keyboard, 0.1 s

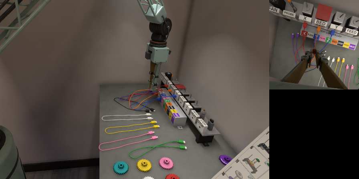R 140 445 940, 1 100 2, 30 1 -95, 15. Base. Camera 573, 3 45 89, 100 -8 0

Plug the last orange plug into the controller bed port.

> d9 f2 s21 e2 x15
